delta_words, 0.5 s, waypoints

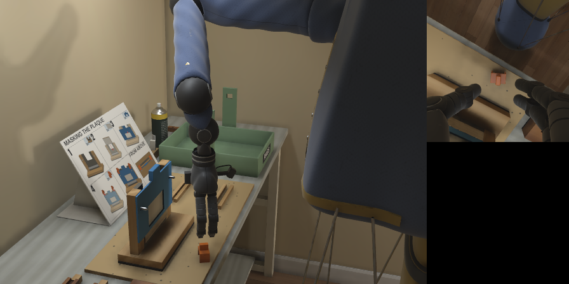R -21 717 1212, 0 100 0, 17 0 -99, 57, tips 0 -41 176, 15 39 178, -15 39 178. Camera 843, 0 37 93, 100 -1 0

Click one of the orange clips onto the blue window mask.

R down 12 tipaway 0 open 1t500501500i500501499m500500500
